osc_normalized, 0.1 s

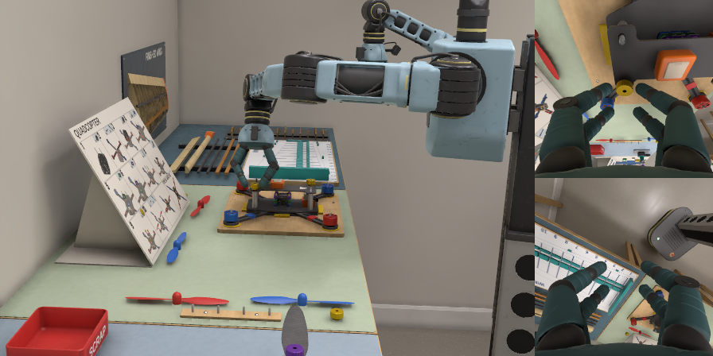R 326 -424 254, 0 0 -100, -70 71 0, 42, tips 19 -29 131, 19 29 131, -19 29 131, -19 -29 131. L 507 63 89, -8 35 -93, -98 -20 1, 28, tips 19 22 131, 19 -22 131, -19 -21 130, -19 21 131. Base. Camera 9 1534 509, 29 -92 -26, -95 -31 2

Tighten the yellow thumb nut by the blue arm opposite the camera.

[0.000, 0.000, 0.000, 0.000, 0.000, 0.000, 0.25, 0.000, 0.000, 0.000, 0.000, 0.000, 0.000, 0.000, 0.000, 0.000, 0.000, 0.000, 0.000, -0.013, -0.014, -0.002, 0.003, -0.001, 0.348, 0.48, 0.000, 0.000, 0.000, 0.000, 0.000, 0.000, 0.000, 0.000, 0.000, 0.000, 0.000, 0.000, 0.000, 0.000, 0.000]
